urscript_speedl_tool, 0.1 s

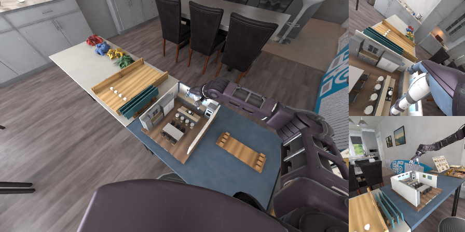R 96 478 390, -2 100 2, -53 -3 85, 81, tips 13 -10 103, 20 87 105, 5 90 105, -8 33 56, -18 33 50. Base. Head 10 58. Camera 734, 0 85 53, 100 0 0

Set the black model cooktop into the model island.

speedl(in_tool([0.086, -0.096, -0.025, 0.00, 0.00, 0.00]), a=5)
rq_move(0)
set_thumb([0.000, 0.000, 0.000])
set_index([0.000, 0.000, 0.000])
set_middle([0.000, 0.000, 0.000])
set_ring([0.000, 0.000, 0.000])
set_little([0.000, 0.000, 0.000])
set_base([0.000, 0.000, 0.00])
set_head([0.00, 0.00])
